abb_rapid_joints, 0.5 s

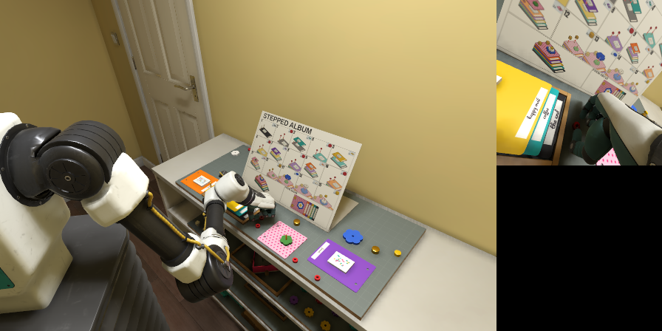R joints -5 24 92 -11 -73 72, 375 -466 821, 0 0 -100, 42 -91 0, 11, tips 18 29 106, 17 65 108, 6 44 74, -10 40 66, -21 39 59. Torso joints 440. Base. Camera -392 -430 1558, 83 -1 -56, -6 -99 -8
MoveAbsJ [-4.7,24.0,91.5,-11.0,-73.1,72.1], vmax, fine, tool0;
g_MoveTo 10.5;
Set_thumb [17.6,29.1,106.1];
Set_index [17.4,65.2,107.7];
Set_middle [6.3,43.9,74.1];
Set_ring [-9.6,40.0,65.7];
Set_little [-21.3,38.9,59.1];
Set_torso [439.5];
Set_base [0.0,0.0,0.0];

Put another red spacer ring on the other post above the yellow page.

MoveAbsJ [-4.4,23.1,89.2,-12.1,-70.9,72.4], vmax, fine, tool0;
g_MoveTo 9.0;
Set_thumb [17.7,31.6,106.1];
Set_index [17.8,63.0,107.4];
Set_middle [6.3,44.0,74.3];
Set_ring [-9.6,40.1,65.3];
Set_little [-21.3,39.0,58.8];
Set_base [0.1,0.0,0.0];
